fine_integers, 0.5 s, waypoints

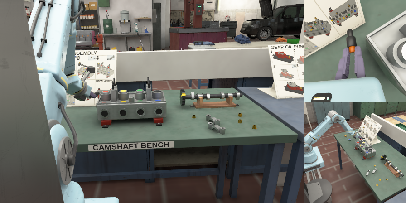R 734 53 92, 74 -31 -60, -40 -92 -1, 12. Base. Camera -208 -170 395, 94 -4 -34, -5 -100 -2
73389,5314,9172,26088,-5465,13111,1154,0,0,0

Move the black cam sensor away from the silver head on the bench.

72125,10200,3804,24824,-7843,12439,47,-2,13,0
